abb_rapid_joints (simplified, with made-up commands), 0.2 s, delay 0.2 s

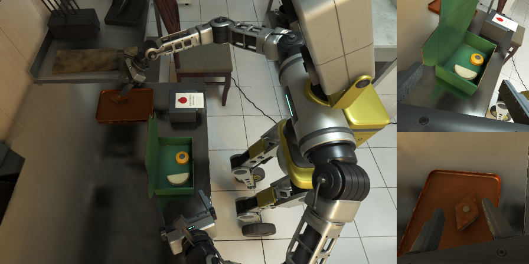R joints 69 47 -74 66 -97 37 -9, 676 -296 77, 68 29 -67, 39 -92 -1, 54. L joints 19 43 9 113 -82 91 -40, 420 227 199, 28 -81 -52, -94 -33 0, 110. Torso joints 421. Base. Camera 390 385 846, -3 -51 -86, -100 4 2
T_ROB_R: MoveAbsJ [68.6,46.5,-73.7,65.7,-96.7,36.8,-8.6], v10, fine, tool0;
T_ROB_R: g_MoveTo 54.2;
T_ROB_L: MoveAbsJ [19.0,42.6,9.4,112.9,-82.1,90.9,-39.7], v10, fine, tool0;
T_ROB_L: g_MoveTo 110.0;
Set_torso [420.9];
Set_base [0.0,0.0,0.0];

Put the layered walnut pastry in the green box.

T_ROB_R: MoveAbsJ [67.6,44.9,-73.7,63.3,-96.2,35.7,-10.1], v80, fine, tool0;
